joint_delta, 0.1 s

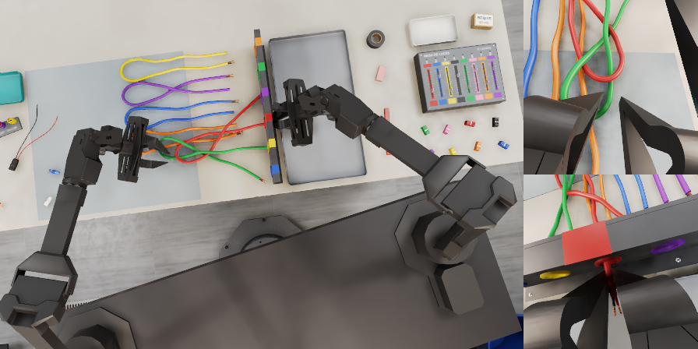R joints 29 21 90 32 52 113, 465 -149 39, 9 52 -85, 98 -18 -1, 5. L joints 27 37 67 34 79 81, 473 138 20, -26 -49 -83, -89 46 0, 21. Camera 290 -56 982, 7 -2 -100, -31 -95 0

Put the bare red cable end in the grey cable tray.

R500500500500500500495 L503502508502485492501
